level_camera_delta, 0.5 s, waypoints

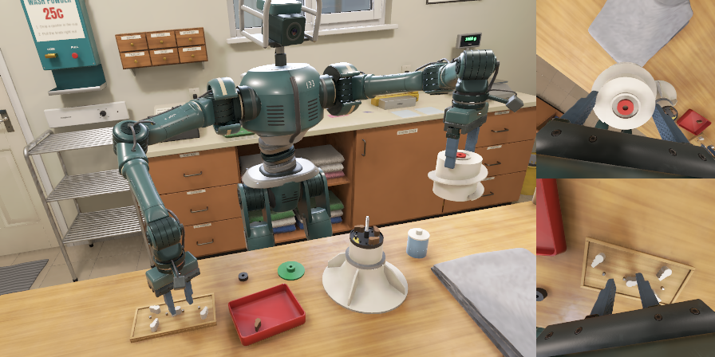R -260 624 640, -1 100 2, -77 0 -64, 36. L 433 338 771, 1 100 0, -76 1 -65, 93. Base. Camera 1508, -3 43 90, 100 7 0

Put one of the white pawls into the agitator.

R482505504499523500500 L500500500500500500492 B500500500
